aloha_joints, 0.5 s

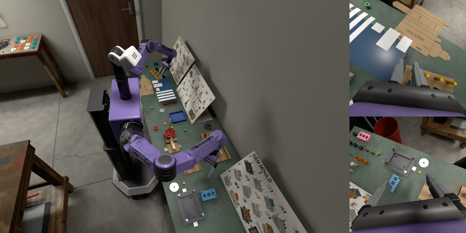R joints 131 55 43 99 -22 -141 41, 432 -408 205, -40 -39 -83, -70 72 0, 94. L joints 137 53 -19 69 7 -109 30, 310 593 99, -53 -32 -79, -52 86 -1, 24. Torso joints 729. Base. Camera 183 -778 1171, 13 62 -78, 99 -16 4
[2.396, 0.919, -0.339, 1.205, 0.128, -1.905, 0.528, 0.26, 2.290, 0.962, 0.746, 1.719, -0.391, -2.457, 0.722, 1.00, 0.729, 0.000, 0.000, 0.000]

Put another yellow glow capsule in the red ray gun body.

[1.879, 0.998, -0.078, 0.648, 0.308, -2.140, 0.410, 0.26, 2.288, 0.964, 0.746, 1.720, -0.394, -2.457, 0.721, 1.00, 0.730, 0.000, 0.000, 0.000]
